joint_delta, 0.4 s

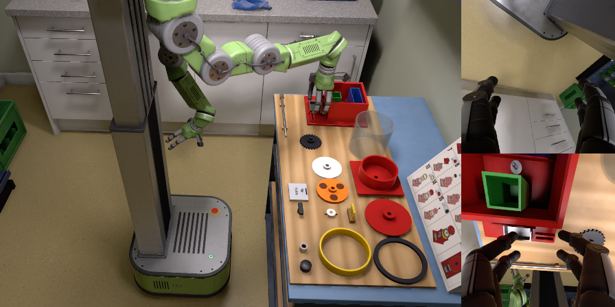R joints -34 35 34 17 37 -107 151, 538 123 938, -7 2 -100, 11 -99 -3, 65, tips 18 -40 147, 18 41 147, -18 40 146, -18 -40 146. L joints -3 -31 19 40 147 66 -153, -3 258 591, -44 24 -87, -80 -55 25, 126, tips 18 74 147, 18 -74 147, -18 -74 147, -18 74 147. Torso joints 825. Base. Camera 255 -1187 1939, -2 71 -70, 100 4 1

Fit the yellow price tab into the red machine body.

R600338633601542395270464t500520500i500480500m500480500r500520500 L502508490499499497501500 T502 B500500500
